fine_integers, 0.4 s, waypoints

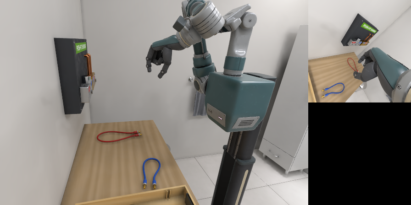R 388 19 540, 17 -21 -96, 59 -76 27, 20, tips 15 22 124, 16 71 125, 6 43 74, -10 40 66, -21 39 60. Base. Camera 537 576 635, -25 -91 -34, -97 24 6
38775,1935,53997,27254,9414,1440,1984,1519,2209,12447,1557,7054,12532,622,4332,7433,-974,3995,6631,-2147,3910,5971,0,0,0

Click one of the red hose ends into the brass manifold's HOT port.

39364,-2263,47765,27833,3030,2112,902,1517,2340,12405,1509,6969,12493,620,4340,7432,-979,3997,6612,-2130,3911,5967,-41,-54,-1
